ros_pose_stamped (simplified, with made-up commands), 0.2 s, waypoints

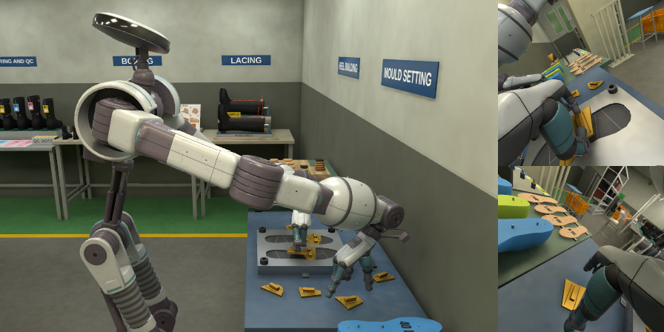R 718 -312 866, -1 0 -100, -95 -31 1, 78, tips 22 -7 153, 22 127 154, 9 55 93. L 584 -76 876, -6 -14 -99, 2 99 -15, 17, tips 24 -32 133, 26 -83 135, 9 -56 79. Base. Camera 439 -1426 1547, -2 97 -26, 100 1 -1
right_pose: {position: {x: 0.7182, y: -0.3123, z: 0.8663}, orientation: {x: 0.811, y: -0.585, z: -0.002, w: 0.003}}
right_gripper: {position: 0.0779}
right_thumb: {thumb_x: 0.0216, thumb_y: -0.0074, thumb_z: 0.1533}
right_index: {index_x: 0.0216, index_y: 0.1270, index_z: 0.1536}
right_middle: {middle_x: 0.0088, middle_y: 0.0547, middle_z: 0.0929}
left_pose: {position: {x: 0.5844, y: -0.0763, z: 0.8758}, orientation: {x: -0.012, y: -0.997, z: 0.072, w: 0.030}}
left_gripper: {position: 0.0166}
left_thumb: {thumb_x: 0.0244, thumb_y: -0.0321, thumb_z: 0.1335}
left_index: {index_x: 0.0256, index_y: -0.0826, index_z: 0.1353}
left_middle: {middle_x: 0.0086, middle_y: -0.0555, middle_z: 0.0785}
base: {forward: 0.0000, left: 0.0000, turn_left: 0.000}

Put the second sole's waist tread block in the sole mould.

right_pose: {position: {x: 0.7182, y: -0.3123, z: 0.8656}, orientation: {x: 0.811, y: -0.585, z: -0.002, w: 0.003}}
right_gripper: {position: 0.0630}
right_thumb: {thumb_x: 0.0216, thumb_y: 0.0046, thumb_z: 0.1533}
right_index: {index_x: 0.0216, index_y: 0.1170, index_z: 0.1546}
right_middle: {middle_x: 0.0088, middle_y: 0.0547, middle_z: 0.0930}
left_pose: {position: {x: 0.5831, y: -0.0769, z: 0.8728}, orientation: {x: -0.025, y: -0.997, z: 0.072, w: 0.031}}
left_gripper: {position: 0.0011}
left_thumb: {thumb_x: 0.0262, thumb_y: -0.0476, thumb_z: 0.1272}
left_index: {index_x: 0.0283, index_y: -0.0663, index_z: 0.1284}
left_middle: {middle_x: 0.0087, middle_y: -0.0547, middle_z: 0.0791}
base: {forward: -0.0001, left: 0.0001, turn_left: 0.000}
